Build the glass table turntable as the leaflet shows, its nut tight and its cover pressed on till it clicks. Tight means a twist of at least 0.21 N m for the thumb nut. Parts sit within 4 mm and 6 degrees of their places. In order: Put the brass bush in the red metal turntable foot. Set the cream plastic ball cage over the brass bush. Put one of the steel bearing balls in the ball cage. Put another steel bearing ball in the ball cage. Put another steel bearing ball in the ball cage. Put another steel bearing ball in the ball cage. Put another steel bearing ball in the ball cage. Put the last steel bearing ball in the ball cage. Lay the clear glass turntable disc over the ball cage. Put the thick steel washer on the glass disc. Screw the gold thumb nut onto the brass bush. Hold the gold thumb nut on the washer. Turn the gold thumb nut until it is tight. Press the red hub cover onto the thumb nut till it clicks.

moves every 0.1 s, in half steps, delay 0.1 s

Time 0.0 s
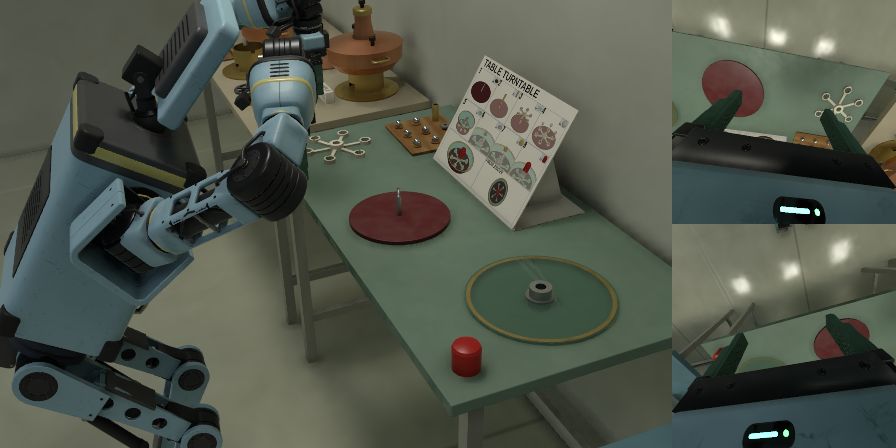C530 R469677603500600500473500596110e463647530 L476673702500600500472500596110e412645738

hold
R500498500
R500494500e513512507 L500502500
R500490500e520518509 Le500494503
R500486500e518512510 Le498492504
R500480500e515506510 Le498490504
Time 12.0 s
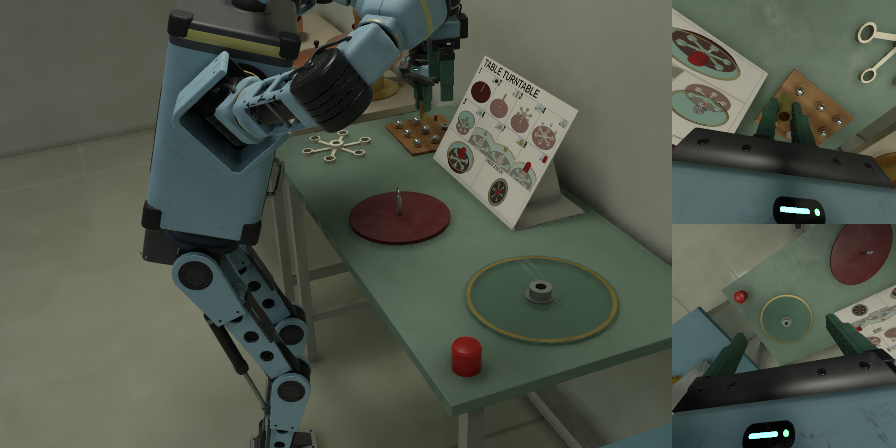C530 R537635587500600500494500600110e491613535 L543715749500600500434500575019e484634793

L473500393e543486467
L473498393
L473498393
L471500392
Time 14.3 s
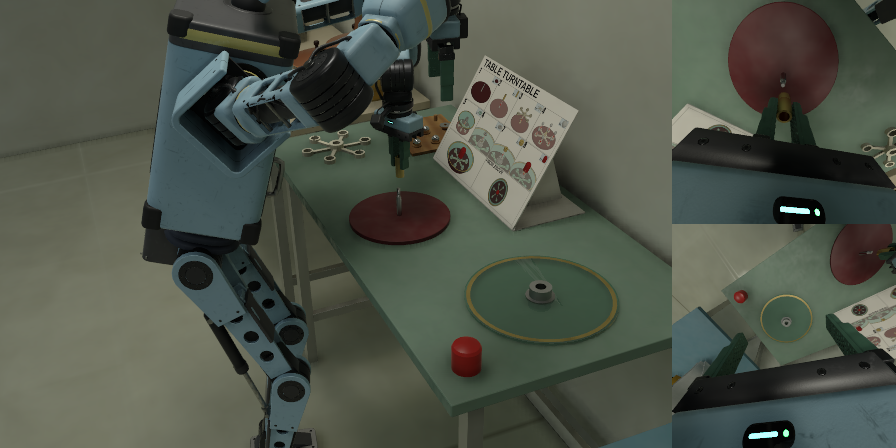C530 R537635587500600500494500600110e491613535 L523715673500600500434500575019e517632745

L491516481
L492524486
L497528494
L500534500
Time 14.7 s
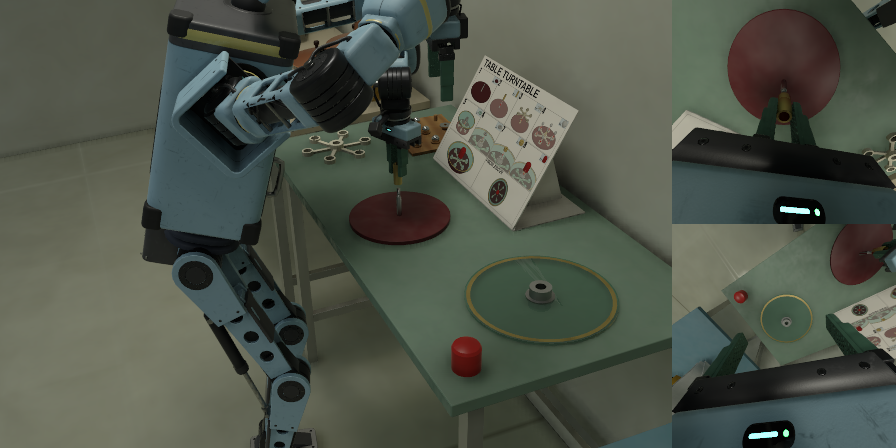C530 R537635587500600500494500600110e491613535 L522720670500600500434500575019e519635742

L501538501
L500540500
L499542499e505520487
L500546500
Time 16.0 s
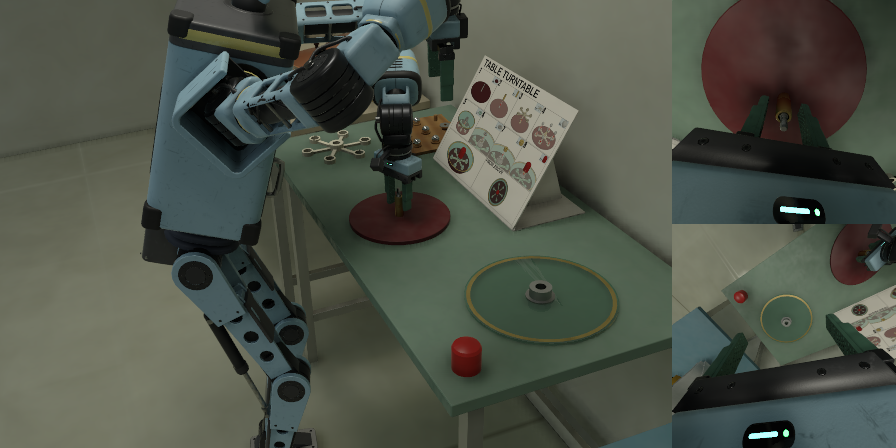C530 R537635587500600500494500600110e491613535 L522739670500600500434500575042e520647738

L500452500
L500428508
L499420523501502499503
L502448557501504499500e482456556
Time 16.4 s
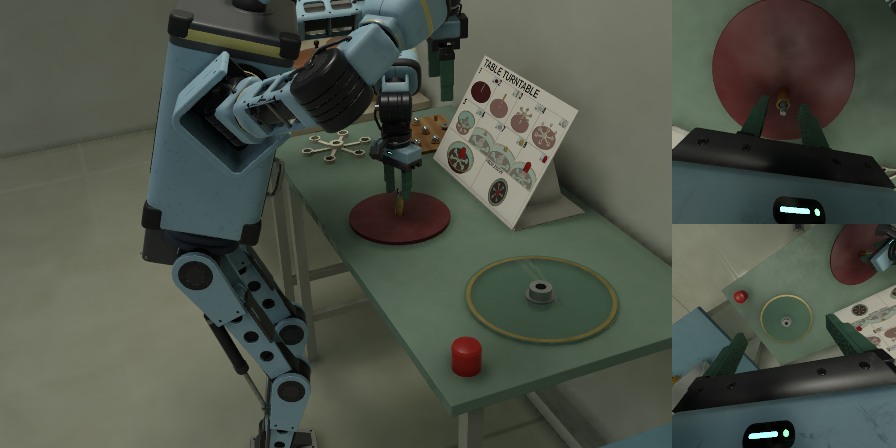C530 R537635587500600500494500600110e491613535 L522727671500600500434500575042e519638743

L501486591500508500500e471476580
L500504605499510501500e462490594
L499506606500510500503e457494594
L496504606501508501500e450494592
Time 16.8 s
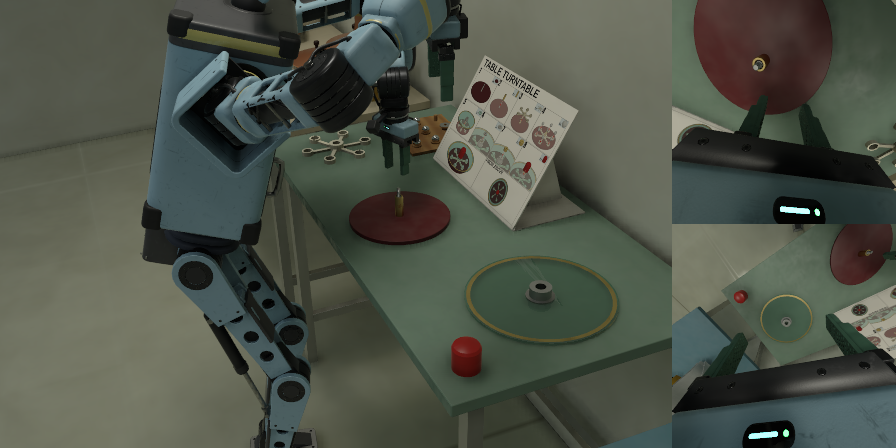C530 R537635587500600500494500600110e491613535 L522724691500600499439501579048e511634762

L493502606501508501500e441494589
L490502606500510500500e433494586
L488502606500510500504e426500585
L485500603501508499500e416520586
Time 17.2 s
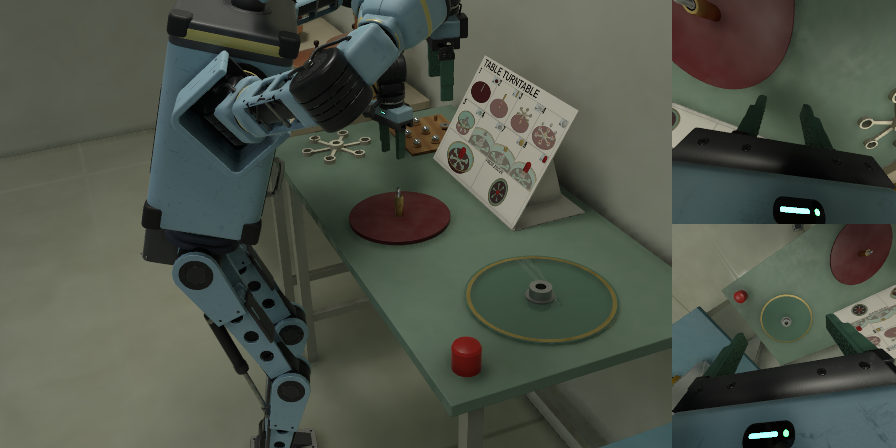C530 R537635587500600500494500600110e491613535 L520724714500600499445501584052e496633782

L482498603501508499500e406526581
L476500603501510501500e398532573
L471500603501510501504
L464502601501508499500
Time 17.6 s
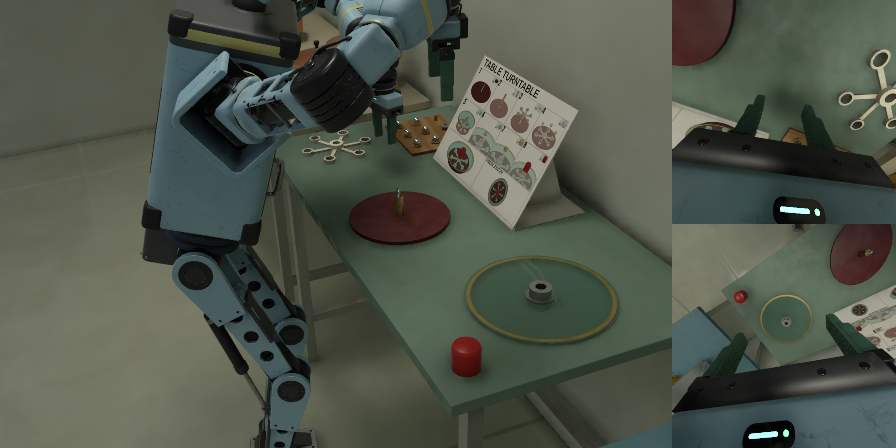C530 R537635587500600500494500600110e491612535 L516724737500600500451500587056e474640799

L457502597501510499500e382526544
L450500592501510501500
L440500588501508501504
L433504578501508499500
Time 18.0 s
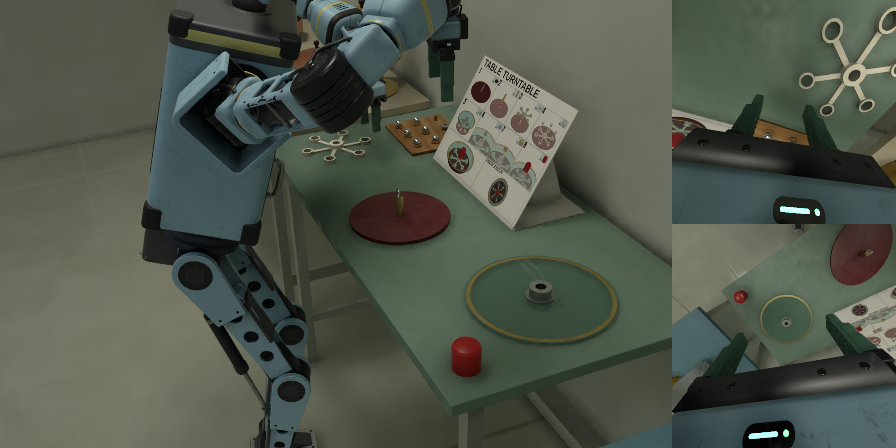C530 R537635587500600500494500600110e491613535 L506724758500600500457500590060e446645807

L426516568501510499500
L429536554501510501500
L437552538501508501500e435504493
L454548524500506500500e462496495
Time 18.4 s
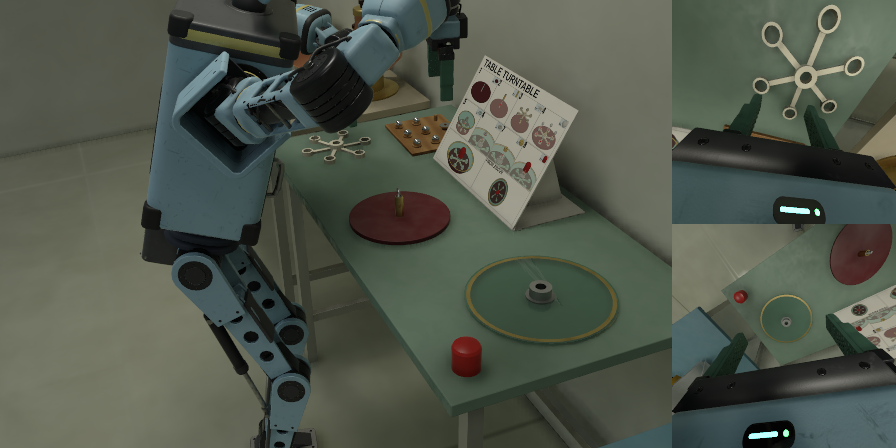C530 R537635587500600500494500600110e491613535 L490730772500600500464500593060e424649806

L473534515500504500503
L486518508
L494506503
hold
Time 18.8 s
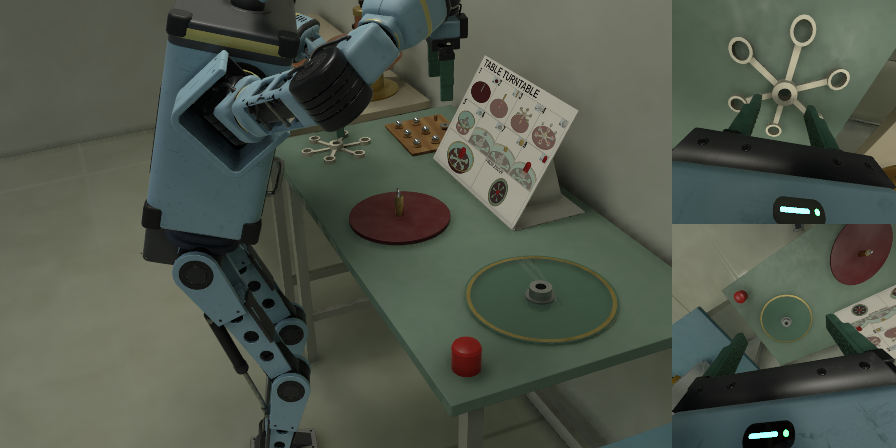C530 R537635587500600500494500600110e491612535 L484736775500600500466500594060e421648805

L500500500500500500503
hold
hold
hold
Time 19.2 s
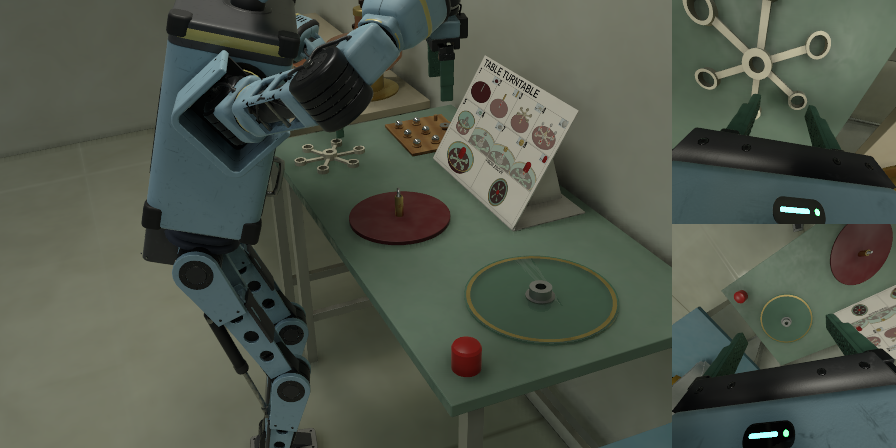C530 R537635587500600500494500600110e491612535 L484736775500600500466500594063e421648805

hold
L500486500
L500470500
L499456499
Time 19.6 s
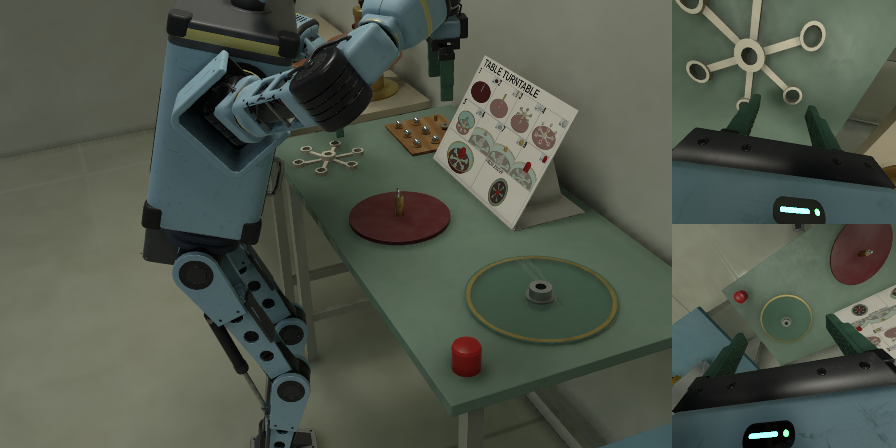C530 R537635587500600500494500600110e491612535 L484734775500600500466500594063e419648805

L500450500
L500458500
L500470500
L500484500
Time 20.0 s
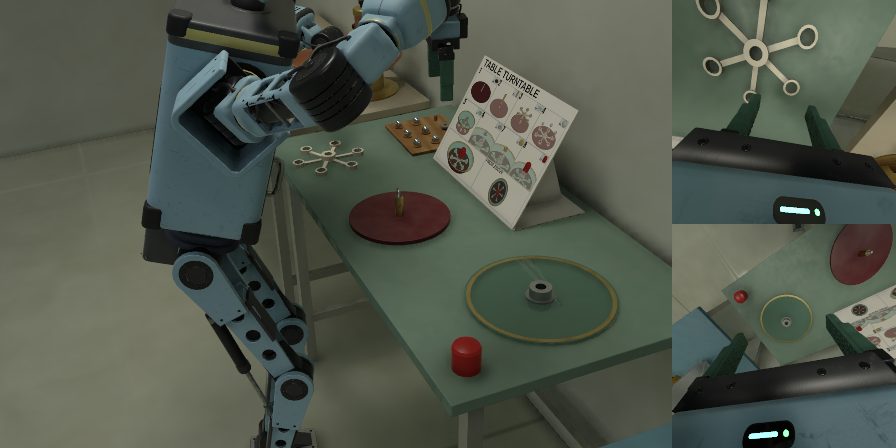C530 R537635587500600500494500600110e491612535 L484724775500600500466500594063e415648804

hold
L500500500
hold
B499499500
B494495501
B486488503
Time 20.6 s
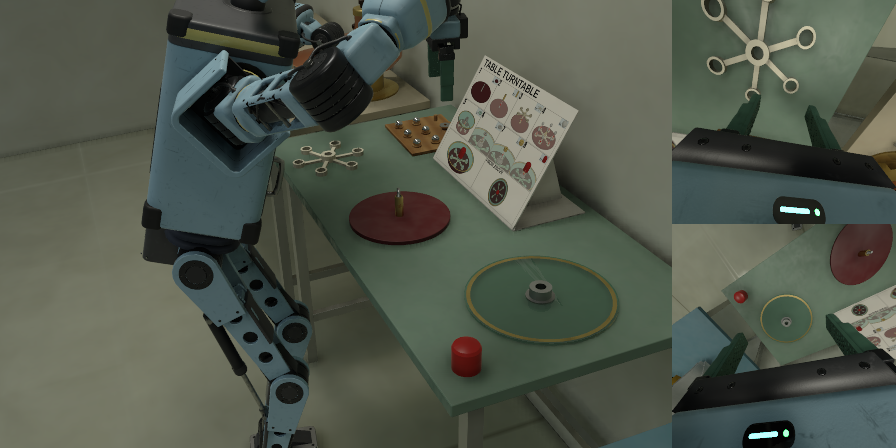C530 R537635587500600500494500600110e490612534 L484723775500600500466500594063e414648803

B480482504
B480482504
B487488503
hold
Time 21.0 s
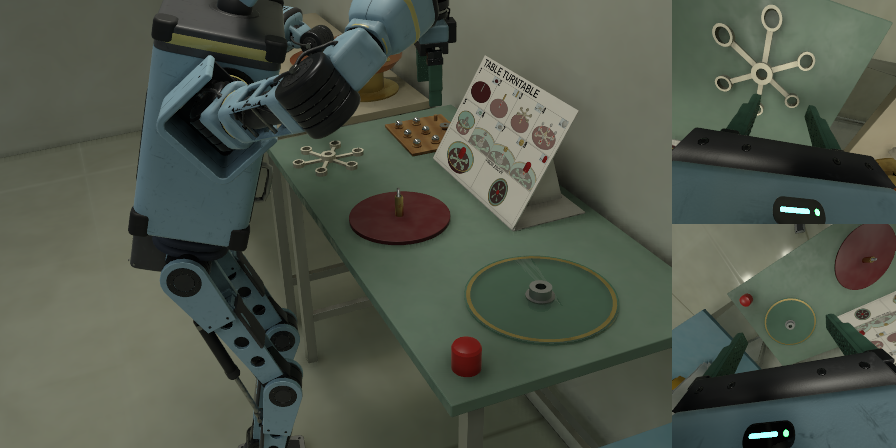C530 R529635580500600500493500600110e484612527 L475723767500600500465500594063e405648795

hold
hold
hold
hold
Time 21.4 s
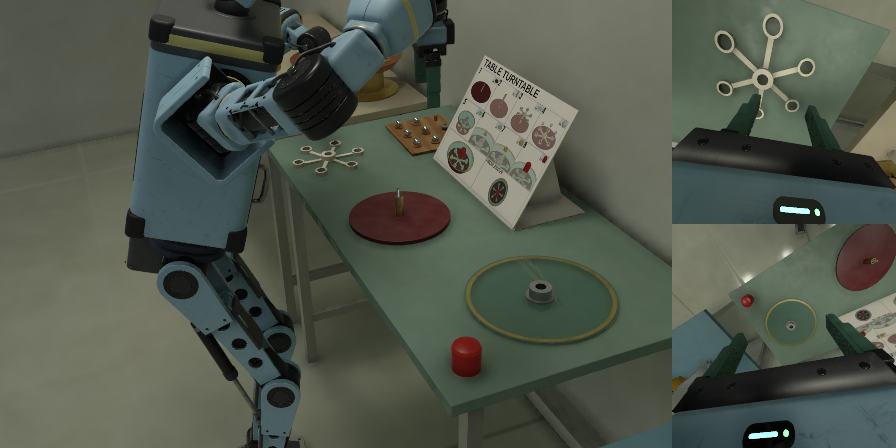C530 R531635581500600500493500600110e485612527 L475724768500600500465500594063e406648796

hold
hold
hold
hold
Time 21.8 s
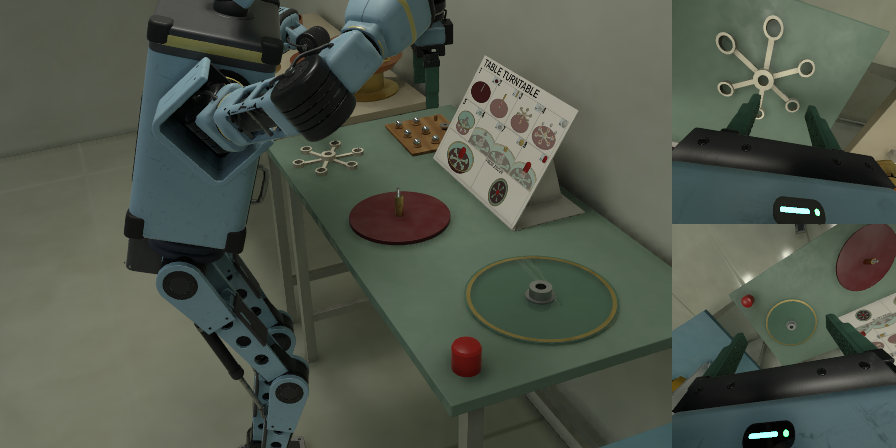C530 R530635581500600500493500600110e485612527 L475723768500600500465500594063e406648796

hold
L504516493
L510532488
L517546483500502500500
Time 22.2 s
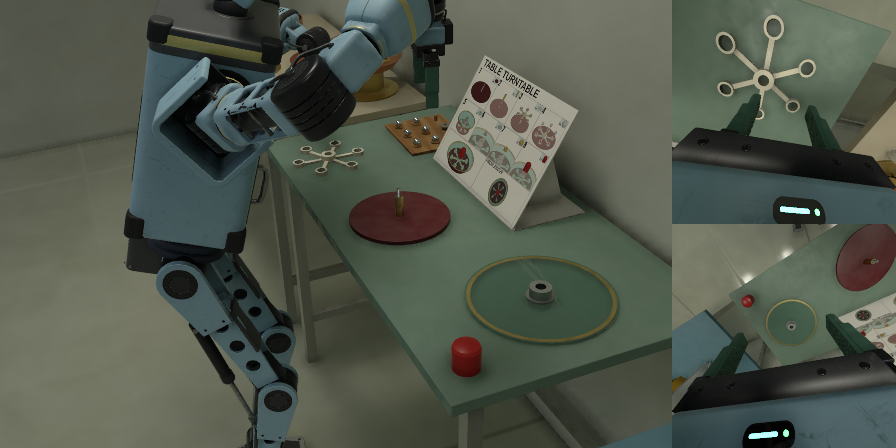C530 R530635580500600500493500600110e484612527 L476726766500600500465500594063e409648797

L519552479
L516544482500502500500
L510530488
L504516493
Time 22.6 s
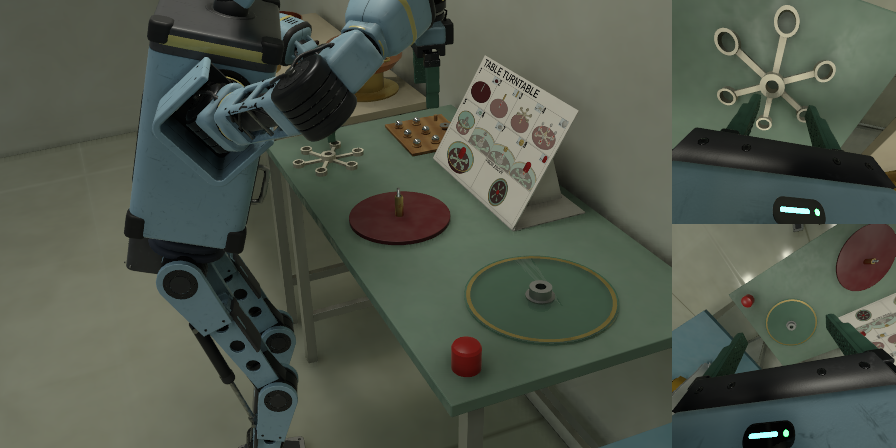C530 R530635580500600500493500600110e485612527 L479735763500600500466500594063e420647798

L501506499
hold
hold
hold
L495506483
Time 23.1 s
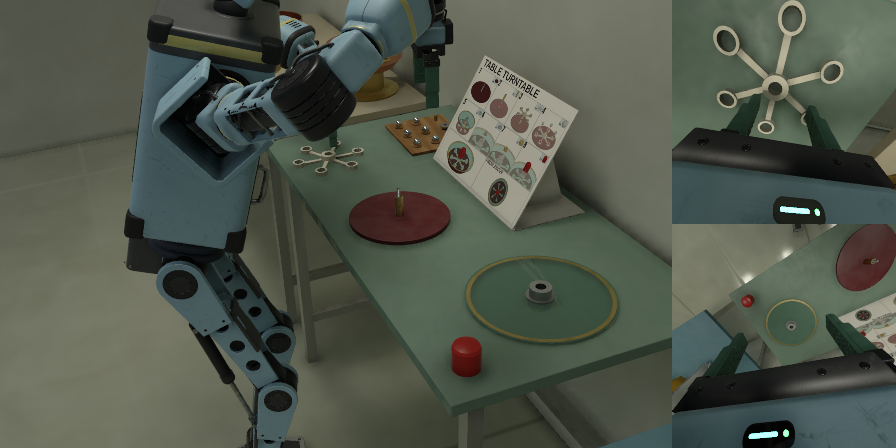C530 R530635580500600500493500600110e484612527 L480737762500600500466500594063e420647799

L492514469
L493524476
L499530490
L500536497
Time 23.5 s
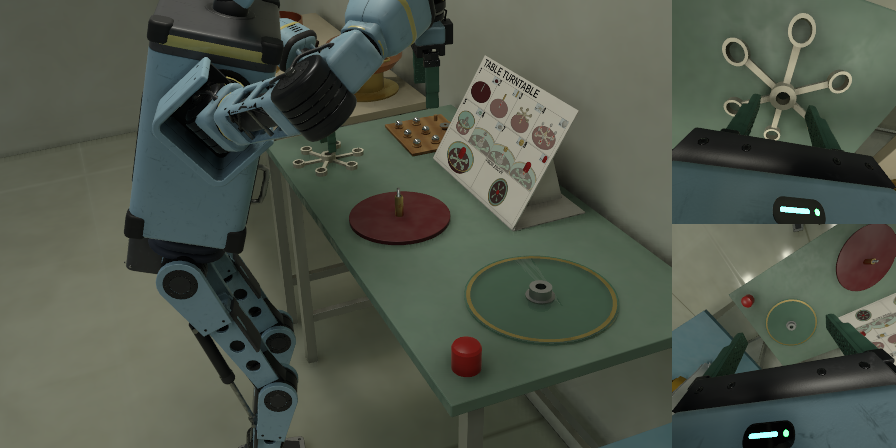C530 R530635580500600500493500600110e485612527 L478741758500600500467500594063e426648799

L500534500
L499520501
L500506500
hold
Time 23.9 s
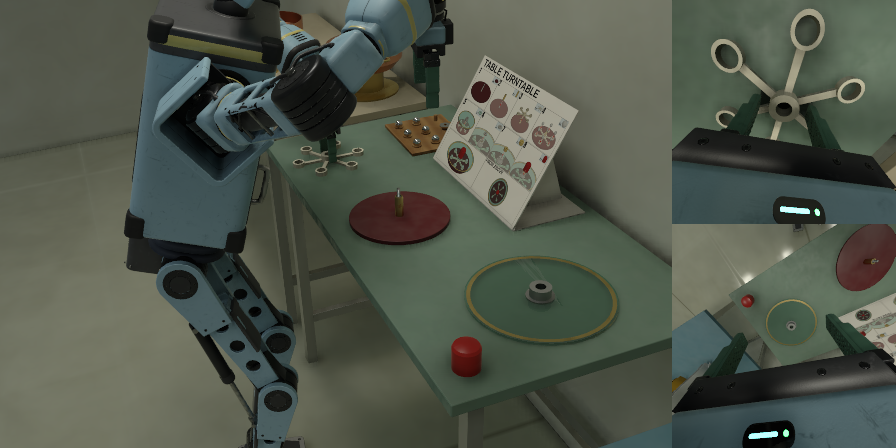C530 R530635580500600500493500600110e485612527 L478746758500600500467500594063e429649799

L500500500500500500460
L500500500500500500460
L500500500500500500460
L500500500500500500460
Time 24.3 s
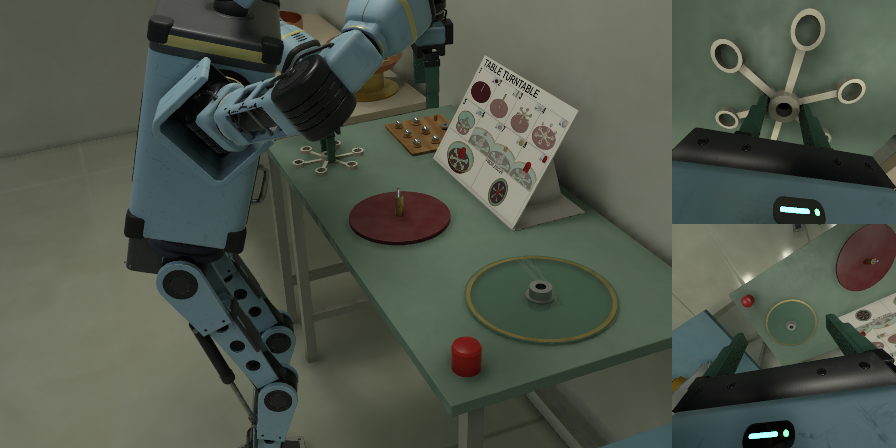C530 R530635580500600500493500600110e484612527 L478746758500600500467500594039e429649799

L500500500500500500490
L500500500500500500490
L500500500500500500490
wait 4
L500476500
L499448501
L497422500
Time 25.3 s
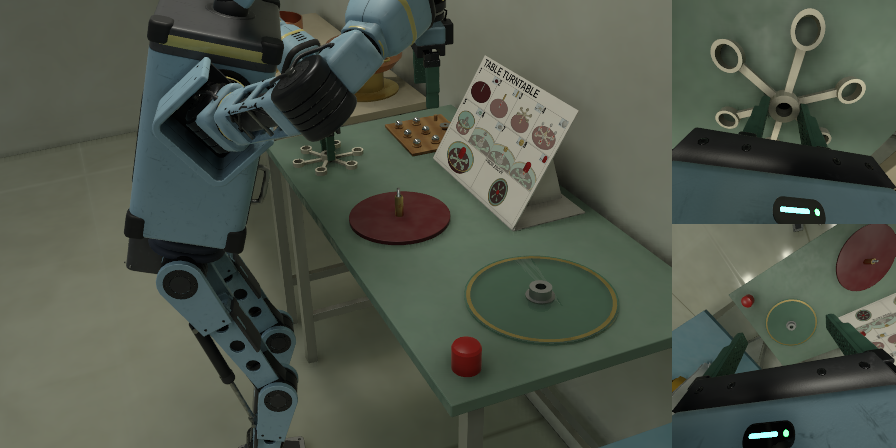C530 R530635581500600500493500600110e485612527 L479743758500600500467500594039e425648799

L503406497
L516406485500504500500
L530422468500508503500
L551454446500510503500
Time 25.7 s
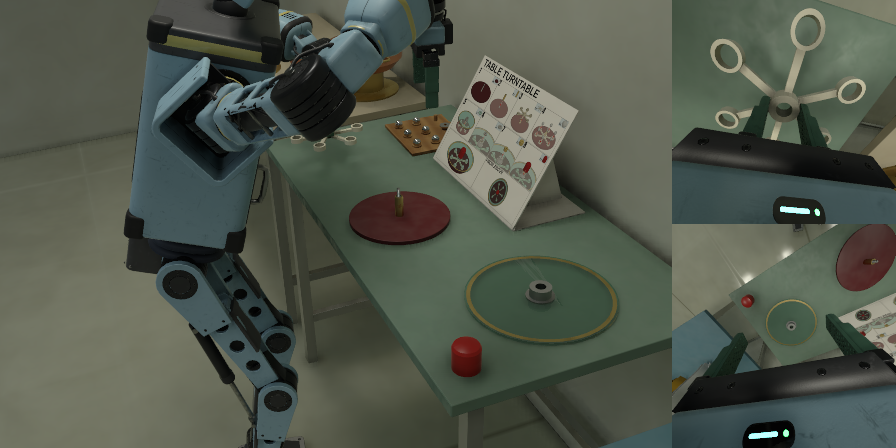C530 R530635580500600500493500600110e484612527 L481723755501600500468500595039e422646799

L570484428500512500500
L574498418500514500500
L570500414500516500500
L564500414499516499500
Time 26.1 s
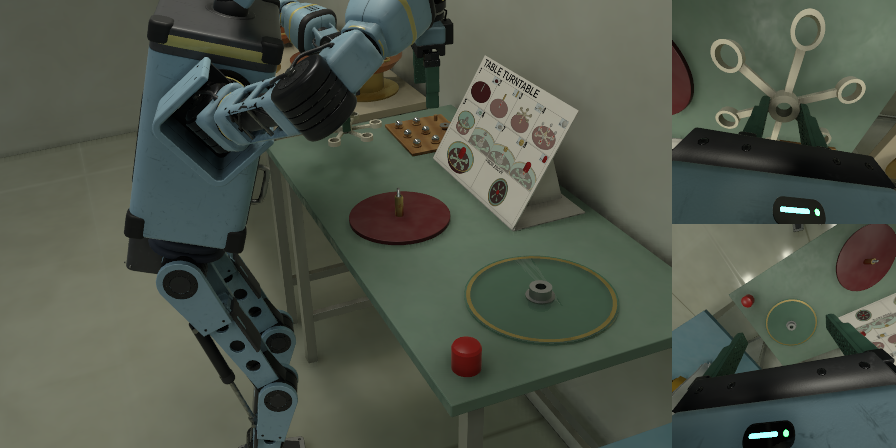C530 R530635580500600500493500600110e485612527 L495720739499600500477500597039e451646796

L561498411499514499500e621496453
L557498407500514500500e619490445
L553500405500514500500
L549500404499514499500
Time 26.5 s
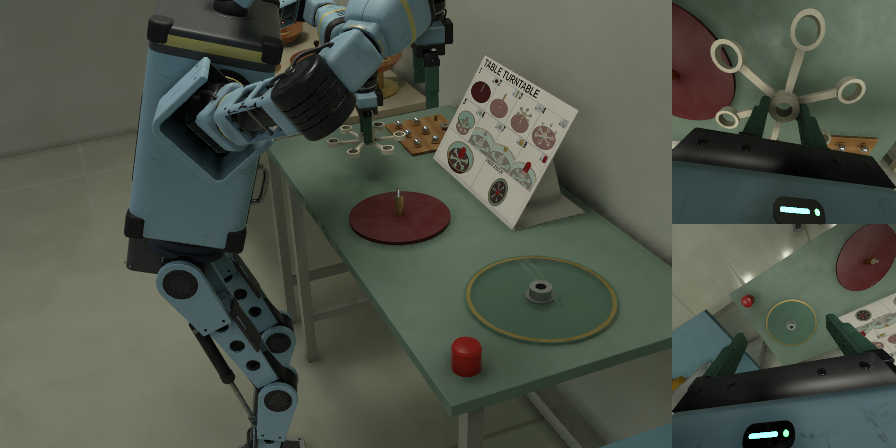C530 R530635581500600500493500600110e485612527 L508720719500600500489500599039e477645784

L545498402499514499500
L539498399500516500500
L535500398500516500500e577502413
L531500396499514499500e567500411
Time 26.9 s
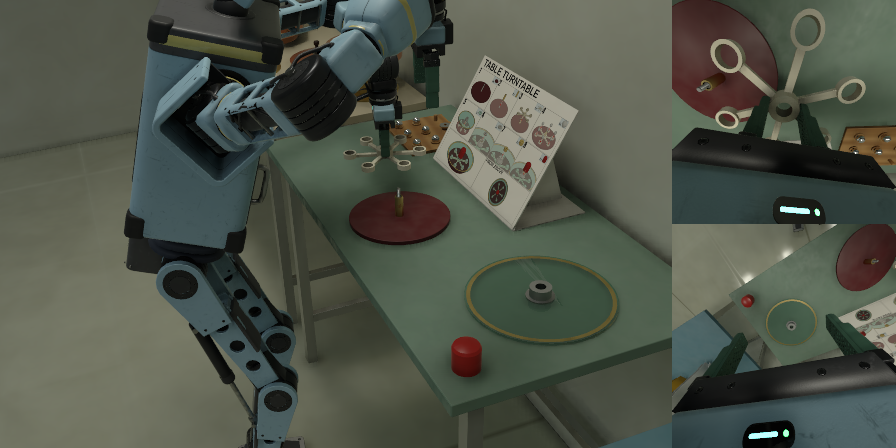C530 R530635581500600500493500600110e485612527 L517720697499600500500500600039e496646766

L526500395499514499500e559504408
L521498397500514500500e549506406
L518498406500512500500e539506413
L513500427499510499500
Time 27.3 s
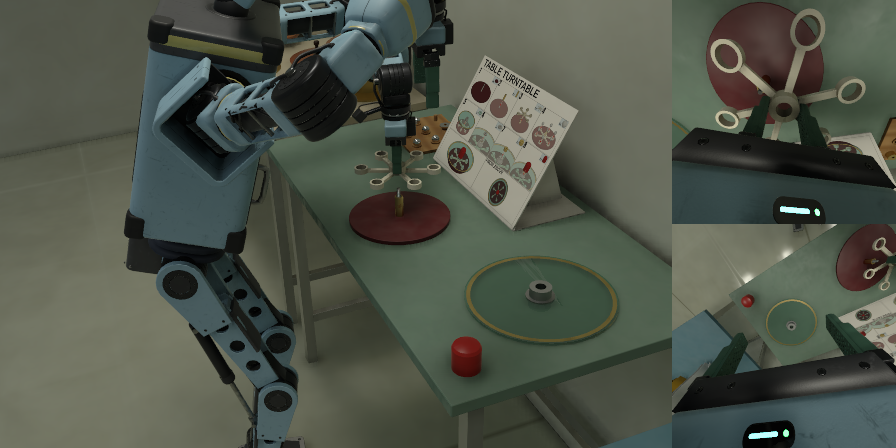C530 R530635580500600500493500600110e484612527 L523719674500600500510500599039e507647745

L507502452499508499500
L503498477
L500498492
L500500497
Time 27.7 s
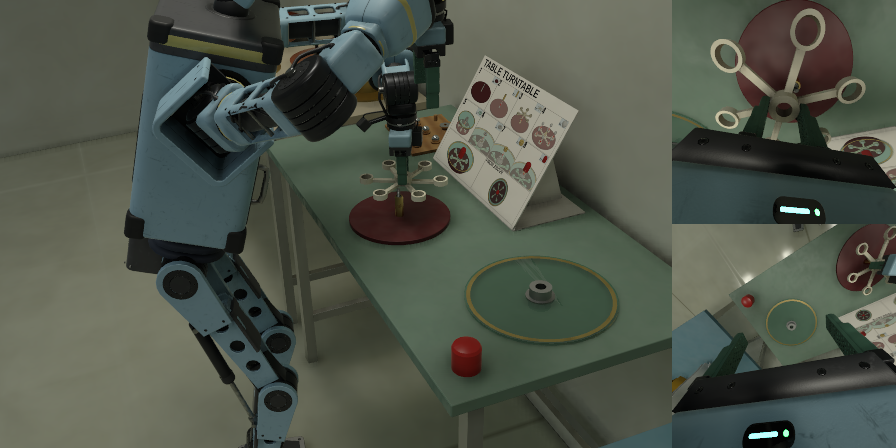C530 R530635580500600500493500600110e485612527 L524719665500600500515500599039e509648739

hold
hold
hold
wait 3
L491506514
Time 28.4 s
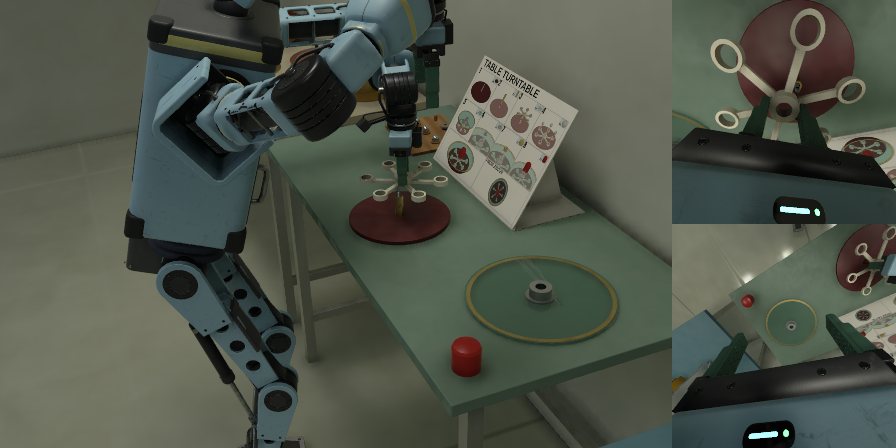C530 R530635580500600500493500600110e485612527 L524720665500600500515500599039e509648739

L485514528
L487524527
L493532515
L497536506
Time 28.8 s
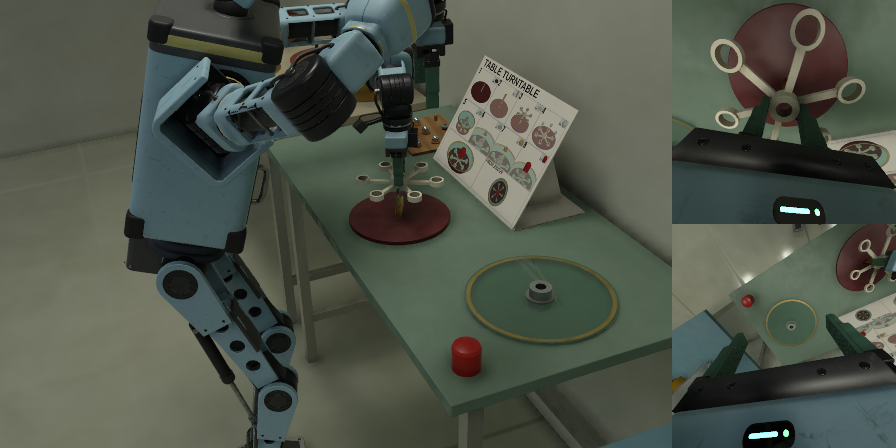C530 R530635581500600500493500600110e484612527 L522724669500600500515500599039e507650743

L500536500
L500538500
L500540500
L499546499499500501500
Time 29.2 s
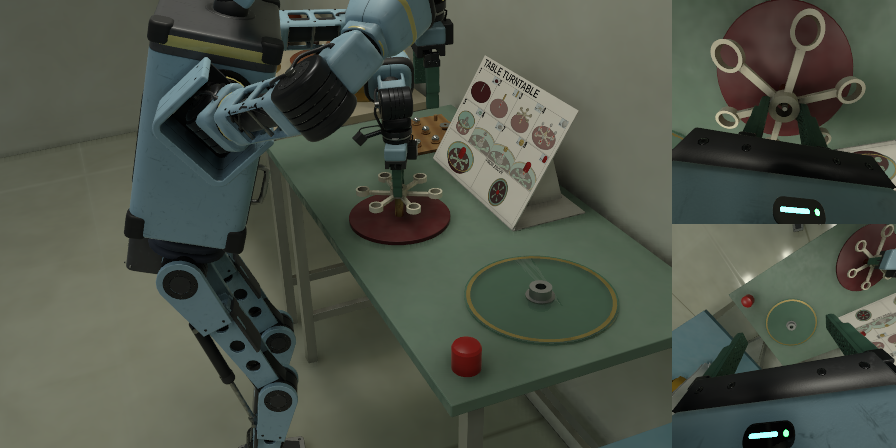C530 R530635580500600500493500600110e485612527 L522732670500600500515500599039e507655742

L500550500
L500544500
L500532500500500500521
L500518500
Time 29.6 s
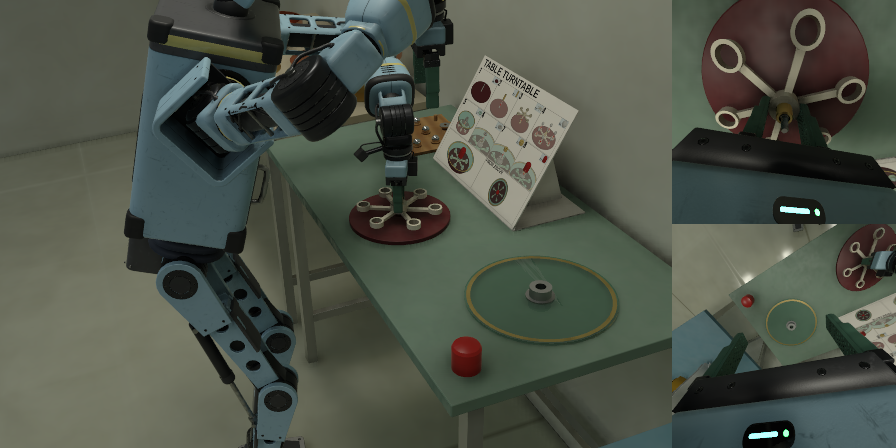C530 R530635580500600500493500600110e485612527 L522742670499600500515500599039e506661741

hold
hold
hold
hold
L499478501
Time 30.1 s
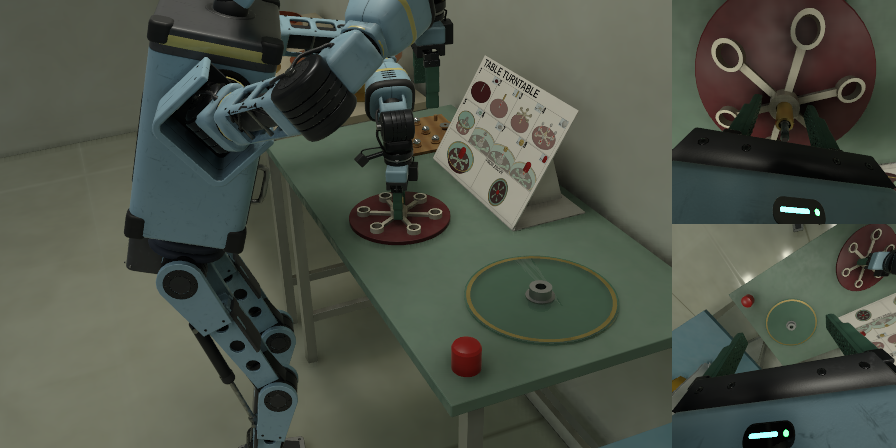C530 R530635580500600500493500600110e485612527 L522743670499600500515500599060e506661741

L499452501
L501426504
L501416516501500499497e499444523
L506438550501496499500
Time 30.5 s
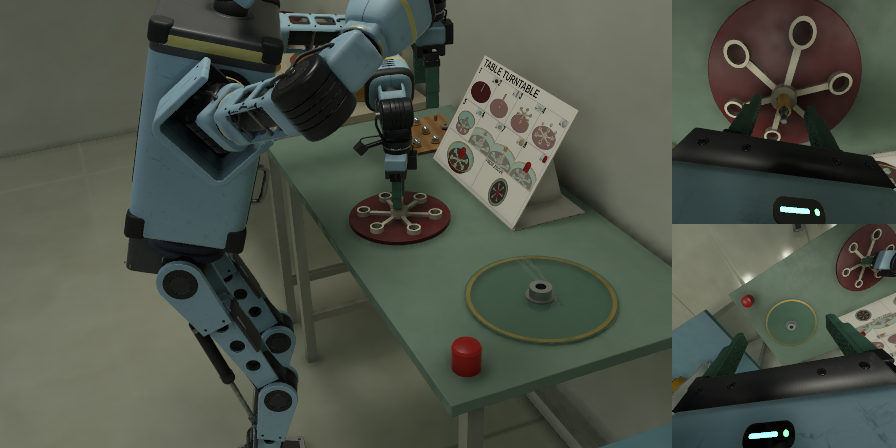C530 R530635580500600500493500600110e484612527 L522731670500600500515500599059e507652744

L509468582500492500500
L512488602500490500500
L512496605500490500497
L513500604500492500500
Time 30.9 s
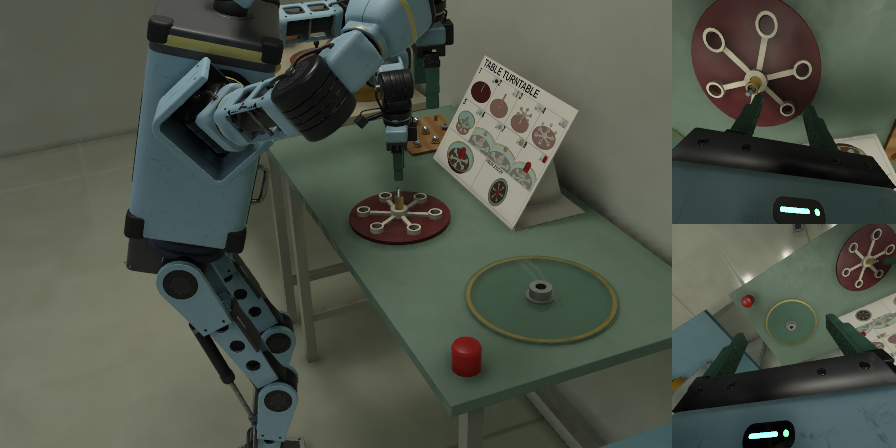C530 R530635581500600500493500600110e484612527 L524724689501600500509500600054e498648762

L513502604500492500500
L516500604500490500500e446488562
L516500604501490501495
L516500604501492501500
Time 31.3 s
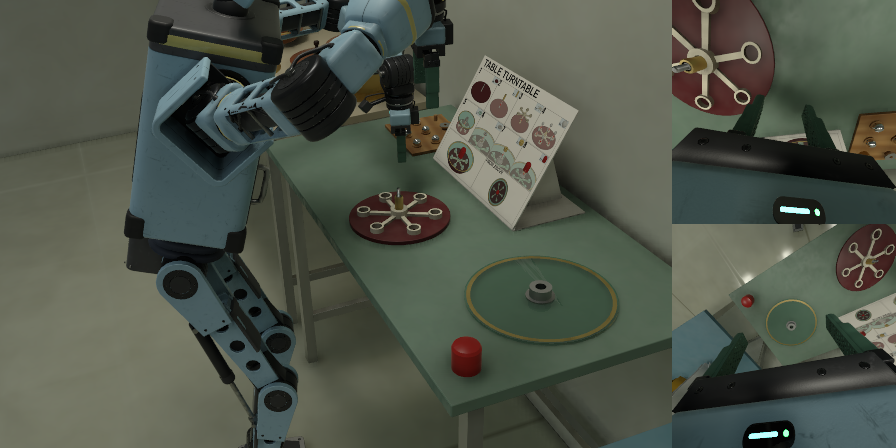C530 R530635580500600500493500600110e484612527 L527724712501600499502501600049e486647776

L519500604500492500500
L520500605500490500500
L522502604501490499496
L523502602501492499500e463494525
